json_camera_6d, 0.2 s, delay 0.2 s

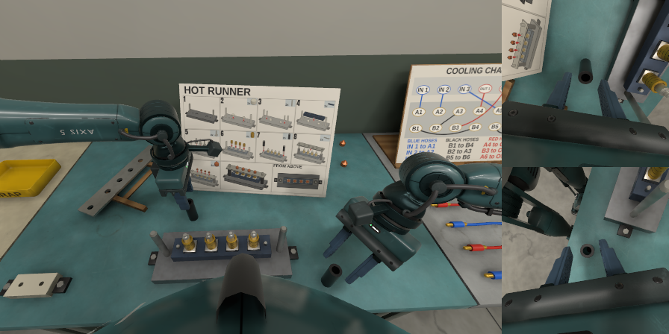R 168 180 392, -40 80 45, -53 -60 59, 43. L -156 71 509, 0 70 71, 4 71 -70, 43. Base. Camera 508, 0 -70 -71
{"right": {"position": [0.168, 0.180, 0.392], "rotation": [-0.746, 0.005, -0.666, -0.533, -0.604, 0.593], "gripper": 0.043}, "left": {"position": [-0.156, 0.071, 0.509], "rotation": [0.999, -0.026, 0.029, 0.039, 0.712, -0.701], "gripper": 0.043}, "base": [0.000, 0.000, 0.000]}

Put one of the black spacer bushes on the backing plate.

{"right": {"position": [0.168, 0.181, 0.394], "rotation": [-0.746, 0.011, -0.665, -0.535, -0.604, 0.590], "gripper": 0.043}, "left": {"position": [-0.156, 0.071, 0.509], "rotation": [0.999, -0.027, 0.028, 0.039, 0.712, -0.701], "gripper": 0.043}, "base": [0.000, 0.000, 0.000]}
